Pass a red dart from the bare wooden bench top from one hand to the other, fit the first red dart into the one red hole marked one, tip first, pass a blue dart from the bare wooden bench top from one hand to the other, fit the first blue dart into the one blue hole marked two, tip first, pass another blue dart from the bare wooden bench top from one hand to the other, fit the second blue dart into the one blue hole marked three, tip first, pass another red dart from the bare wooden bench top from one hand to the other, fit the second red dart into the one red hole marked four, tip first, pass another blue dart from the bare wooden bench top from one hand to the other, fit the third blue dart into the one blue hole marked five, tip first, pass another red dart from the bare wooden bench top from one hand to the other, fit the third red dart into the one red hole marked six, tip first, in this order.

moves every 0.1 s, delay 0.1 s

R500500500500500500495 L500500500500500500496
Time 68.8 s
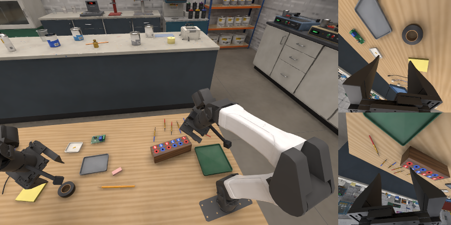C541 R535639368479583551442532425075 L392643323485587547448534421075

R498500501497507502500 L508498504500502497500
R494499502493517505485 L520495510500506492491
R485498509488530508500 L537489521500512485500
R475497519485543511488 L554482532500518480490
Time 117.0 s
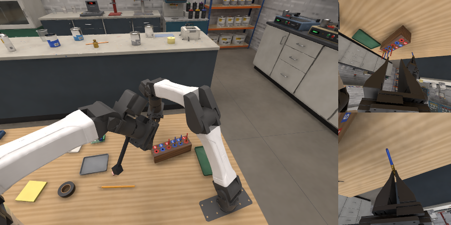C541 R484652394495596529402490516006 L484622340544575549419510558029

R521469486468542530500 L497475552488470468500
R514468485468545531500 L504474565490472470500
R504467485468545532500 L509481570493478475500
R495466485469545533500 L513487566496484480500
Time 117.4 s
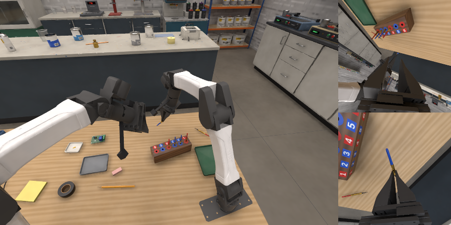C541 R494643392474596508425475561006 L481616359548567557412539528029

R489468484467545533500 L512496550497490487500
R486470482466544532500 L510501532
R483475480465541529500 L507503516
R483480477466537526500
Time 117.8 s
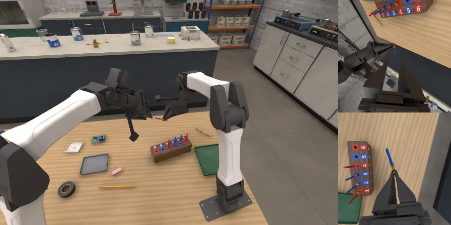C541 R494638387454589497457481588006 L483615371549563560414548520029

R487487476472528520500
R491493477479518513500
R493495485
hold
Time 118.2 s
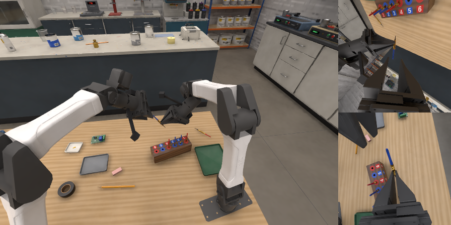C541 R491636378438577487484504599006 L483616372549564559415548519029

R496496499498503504500
hold
hold
L508502511503499498500
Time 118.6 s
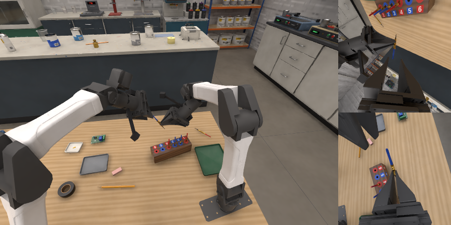C541 R491636377436576487486506599006 L483616372549564559415548519029

L514507518504498498500
L517514522
L517517521502498499500
L513514516
